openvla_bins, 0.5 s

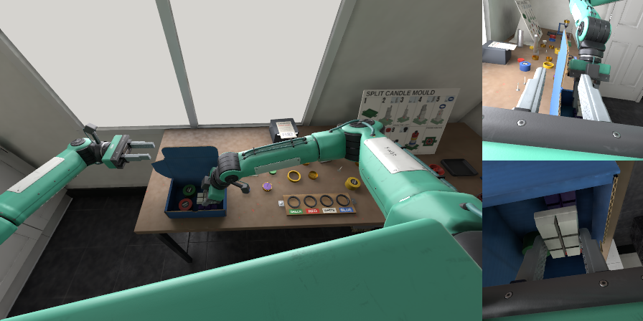R -131 137 701, -47 56 68, 4 79 -62, 39. L -309 -32 624, 100 -2 1, 2 79 -61, 40. Base. Head -12 52. Camera 708, 0 -61 -79

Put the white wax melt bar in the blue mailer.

128 141 145 128 128 128 77 128 128 128 128 128 128 93 128 128 128 128 128
